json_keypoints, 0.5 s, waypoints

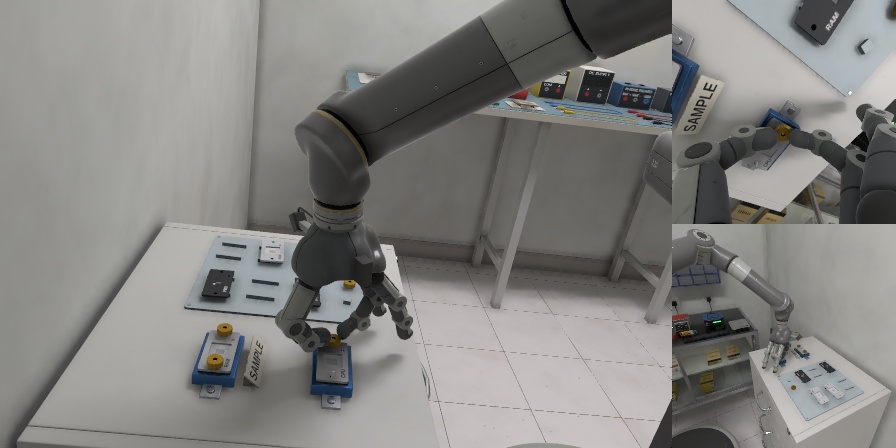R 567 152 28, -8 -7 -99, -75 -65 10, 12, tips 0 -20 158, 30 97 175, 0 16 160, -30 97 175. Camera 529 761 463, 8 -91 -40, -98 -14 12
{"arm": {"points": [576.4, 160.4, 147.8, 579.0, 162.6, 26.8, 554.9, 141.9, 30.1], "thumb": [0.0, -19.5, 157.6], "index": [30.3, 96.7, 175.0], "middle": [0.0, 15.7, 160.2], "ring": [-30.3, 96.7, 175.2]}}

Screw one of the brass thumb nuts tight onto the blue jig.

{"arm": {"points": [571.3, 165.4, 144.0, 573.9, 172.7, 22.5, 560.3, 134.7, 26.7], "thumb": [0.0, -24.9, 157.3], "index": [30.3, 98.7, 174.0], "middle": [0.0, 21.1, 159.7], "ring": [-30.3, 98.3, 175.1]}}
